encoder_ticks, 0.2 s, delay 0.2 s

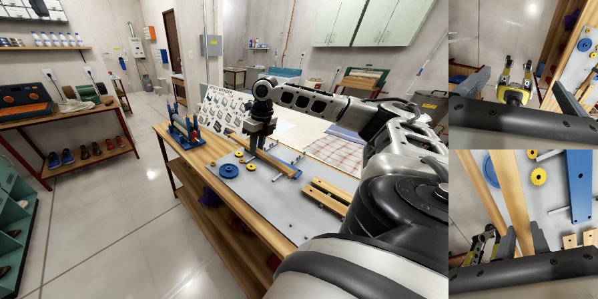R joints 82 83 -73 104 91 -99 26, 376 -434 185, -1 0 -100, -9 -100 0, 27. L joints 150 -6 -127 41 -22 114 -139, 404 15 531, 0 0 -100, 0 -100 0, 110. Torso joints 459. Base. Head -40 34. Camera 108 -57 491, 63 -53 -56, -64 -77 0
2979,2998,1212,3232,3087,925,2340,27,3760,1982,601,2511,1798,3350,464,110,459,0,0,2048,1593,2439

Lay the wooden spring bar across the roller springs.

3077,2796,1196,3002,3052,847,2293,21,3761,1981,599,2512,1801,3350,464,110,460,0,0,2048,1594,2439
